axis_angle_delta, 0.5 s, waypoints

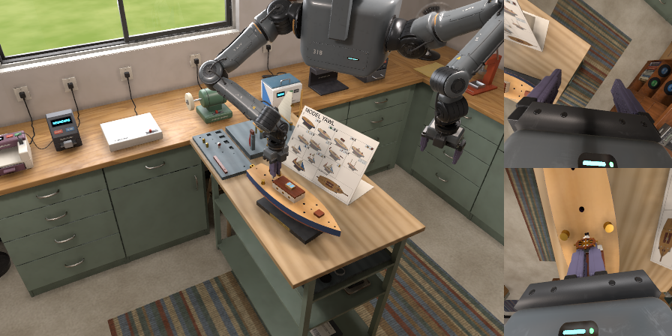R 278 -140 181, 1 0 -100, -92 40 0, 11. L 266 428 459, -34 5 -94, 21 98 -3, 94. Base. Camera 1525 402 1237, -71 -37 -61, -46 89 0

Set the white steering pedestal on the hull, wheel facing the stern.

right position: 0.0 0.0 -1.9; gripper: 0.0
left position: 0.0 0.0 0.0; rotation: -0.16 -0.99 0.05 0.1
base: 0.0 0.0 0.0
